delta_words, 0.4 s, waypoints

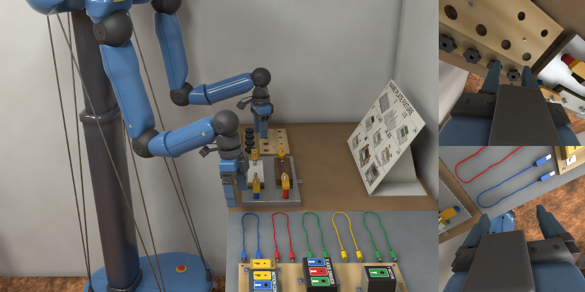R 24 826 1370, 12 99 -8, -31 -3 -95, 94. L 131 882 1920, 0 100 0, 30 0 -95, 44. Base. Camera 964, -1 44 90, 100 3 0

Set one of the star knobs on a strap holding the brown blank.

R right 0 tipaway 0 L left 28 down 14 away 63 cw 29 B500500500
